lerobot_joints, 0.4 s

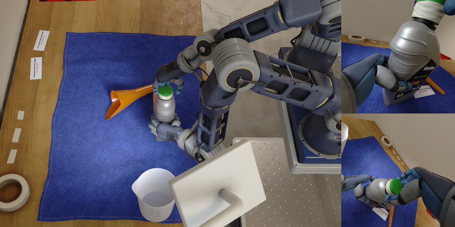R joints -66 32 -56 119 -110 -14 137, 677 28 245, 0 -1 -100, 100 2 0, 31, tips 13 9 104, 13 69 105, 5 37 62, -9 34 56. L joints -2 59 -12 123 -50 -79 81, 679 29 106, 10 -90 -43, -99 -11 0, 53, tips 13 -6 104, 18 -72 105, 4 -73 105, -10 -73 102. Torso joints 554. Camera 732 769 1250, -5 -55 -83, -100 2 5
{"right_j1.pos": -65.8, "right_j2.pos": 32.4, "right_j3.pos": -55.6, "right_j4.pos": 118.9, "right_j5.pos": -109.8, "right_j6.pos": -13.6, "right_j7.pos": 136.7, "right_grip.pos": 38, "right_thumb_x.pos": 12.9, "right_thumb_y.pos": 9.3, "right_thumb_z.pos": 104.0, "right_index_x.pos": 12.7, "right_index_y.pos": 68.9, "right_index_z.pos": 105.2, "right_middle_x.pos": 5.4, "right_middle_y.pos": 36.7, "right_middle_z.pos": 62.2, "right_ring_x.pos": -8.6, "right_ring_y.pos": 33.8, "right_ring_z.pos": 55.7, "left_j1.pos": -2.2, "left_j2.pos": 58.5, "left_j3.pos": -12.4, "left_j4.pos": 123.0, "left_j5.pos": -50.1, "left_j6.pos": -78.6, "left_j7.pos": 80.5, "left_grip.pos": 66, "left_thumb_x.pos": 13.1, "left_thumb_y.pos": -6.5, "left_thumb_z.pos": 104.4, "left_index_x.pos": 18.0, "left_index_y.pos": -72.0, "left_index_z.pos": 105.3, "left_middle_x.pos": 3.8, "left_middle_y.pos": -72.6, "left_middle_z.pos": 105.1, "left_ring_x.pos": -10.0, "left_ring_y.pos": -72.8, "left_ring_z.pos": 101.8, "t1.pos": 554.2}

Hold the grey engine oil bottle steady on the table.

{"right_j1.pos": -65.8, "right_j2.pos": 32.4, "right_j3.pos": -55.5, "right_j4.pos": 118.9, "right_j5.pos": -109.7, "right_j6.pos": -13.6, "right_j7.pos": 136.6, "right_grip.pos": 31, "right_thumb_x.pos": 12.7, "right_thumb_y.pos": 15.6, "right_thumb_z.pos": 104.0, "right_index_x.pos": 12.7, "right_index_y.pos": 68.9, "right_index_z.pos": 105.2, "right_middle_x.pos": 5.4, "right_middle_y.pos": 36.9, "right_middle_z.pos": 61.4, "right_ring_x.pos": -8.6, "right_ring_y.pos": 33.8, "right_ring_z.pos": 55.8, "left_j1.pos": -2.2, "left_j2.pos": 58.4, "left_j3.pos": -12.4, "left_j4.pos": 123.0, "left_j5.pos": -50.2, "left_j6.pos": -78.4, "left_j7.pos": 80.8, "left_grip.pos": 48, "left_thumb_x.pos": 19.4, "left_thumb_y.pos": -59.5, "left_thumb_z.pos": 82.4, "left_index_x.pos": 17.7, "left_index_y.pos": -40.6, "left_index_z.pos": 98.4, "left_middle_x.pos": 4.3, "left_middle_y.pos": -55.1, "left_middle_z.pos": 102.1, "left_ring_x.pos": -10.4, "left_ring_y.pos": -64.6, "left_ring_z.pos": 101.4, "t1.pos": 554.3}
